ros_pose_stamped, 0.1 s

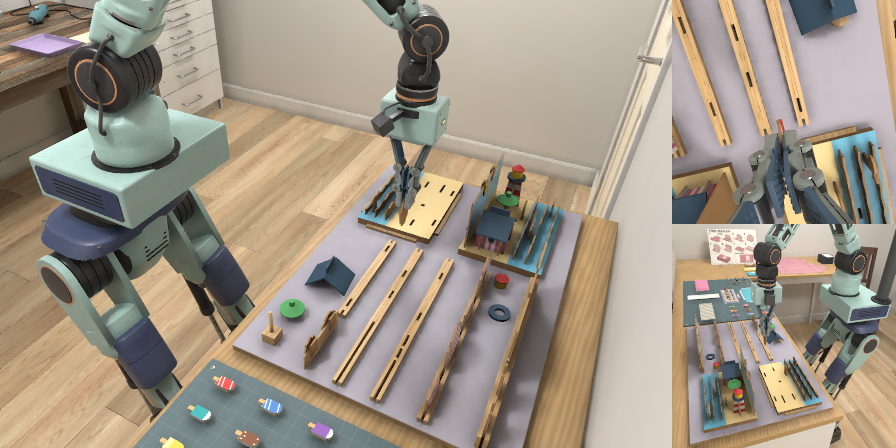R 471 175 147, 0 0 -100, -100 0 0, 2. Base. Camera 718 -564 662, -37 71 -60, 88 47 1
pose: {position: {x: 0.4713, y: 0.1746, z: 0.1467}, orientation: {x: 0.707, y: -0.707, z: 0.001, w: 0.001}}
gripper: {position: 0.0017}
base: {forward: 0.0000, left: 0.0000, turn_left: 0.000}

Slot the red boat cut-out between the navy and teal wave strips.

pose: {position: {x: 0.4510, y: 0.2260, z: 0.1527}, orientation: {x: 0.708, y: -0.706, z: -0.001, w: 0.000}}
gripper: {position: 0.0000}
base: {forward: -0.0001, left: 0.0000, turn_left: 0.000}
